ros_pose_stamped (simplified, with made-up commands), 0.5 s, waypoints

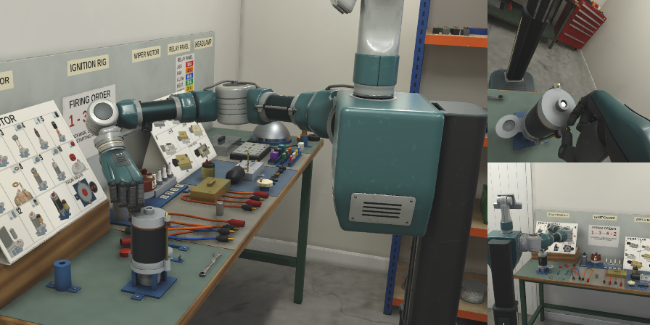R 544 -149 178, 0 -1 -100, -69 72 0, 3, tips 17 34 107, 18 59 108, 6 43 74, -10 40 66, -22 39 60. Base. Camera 158 1017 656, 11 -95 -28, -99 -13 4
pose: {position: {x: 0.5437, y: -0.1495, z: 0.1778}, orientation: {x: 0.372, y: -0.928, z: 0.003, w: 0.003}}
gripper: {position: 0.0026}
thumb: {thumb_x: 0.0173, thumb_y: 0.0337, thumb_z: 0.1071}
index: {index_x: 0.0182, index_y: 0.0591, index_z: 0.1080}
middle: {middle_x: 0.0063, middle_y: 0.0435, middle_z: 0.0743}
ring: {ring_x: -0.0101, ring_y: 0.0404, ring_z: 0.0657}
little: {little_x: -0.0217, little_y: 0.0388, little_z: 0.0596}
base: {forward: 0.0000, left: 0.0000, turn_left: 0.000}

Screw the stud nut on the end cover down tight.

pose: {position: {x: 0.5433, y: -0.1491, z: 0.1776}, orientation: {x: 0.372, y: -0.928, z: 0.003, w: 0.003}}
gripper: {position: 0.0000}
thumb: {thumb_x: 0.0175, thumb_y: 0.0366, thumb_z: 0.1041}
index: {index_x: 0.0191, index_y: 0.0505, index_z: 0.1055}
middle: {middle_x: 0.0063, middle_y: 0.0435, middle_z: 0.0723}
ring: {ring_x: -0.0104, ring_y: 0.0405, ring_z: 0.0656}
little: {little_x: -0.0211, little_y: 0.0389, little_z: 0.0590}
